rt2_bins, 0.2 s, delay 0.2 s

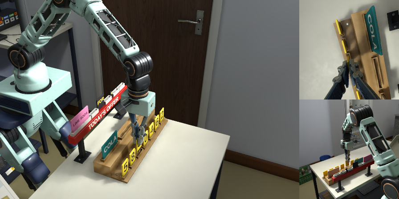R 577 -114 86, 0 0 -100, -100 0 0, 4. Camera 933 -853 783, -33 77 -55, 92 40 1

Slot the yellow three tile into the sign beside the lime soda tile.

0 109 129 156 128 128 128 255
